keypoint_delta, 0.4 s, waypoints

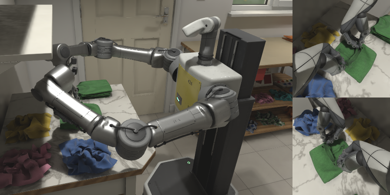R -281 594 992, 59 80 15, -53 52 -67, 0, tips 18 49 132, 25 58 134, 6 61 135, -11 55 132. L -252 593 883, 55 80 23, 83 -51 -23, 0, tips 18 -47 133, 25 -61 136, 6 -55 133, -11 -55 132. Base. Camera 1457, 2 49 87, 100 -5 0

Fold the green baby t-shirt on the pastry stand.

R480511495508494502508495503t501512495i498492497m500495498r500500500 L479512495508492502509494502t501486494i497513495m500500500r500499500
